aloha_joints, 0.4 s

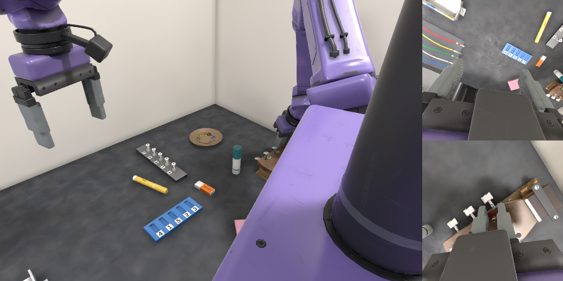R joints 153 28 -64 125 105 -24 -109, 239 -613 64, 27 -27 -93, -71 -71 0, 18. L joints 137 -10 57 61 3 -104 86, 482 -92 333, 0 0 -100, 0 -100 0, 94. Torso joints 780. Base. Camera 90 146 560, 40 -73 -55, -88 -48 0
[2.394, -0.178, 0.990, 1.067, 0.045, -1.809, 1.507, 1.00, 2.666, 0.484, -1.114, 2.185, 1.832, -0.412, -1.896, 0.19, 0.780, 0.000, 0.000, 0.000]

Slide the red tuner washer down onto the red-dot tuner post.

[2.394, -0.176, 0.989, 1.068, 0.045, -1.808, 1.506, 1.00, 2.650, 0.366, -1.105, 2.174, 1.539, -0.448, -1.568, 0.19, 0.780, 0.000, 0.000, 0.000]
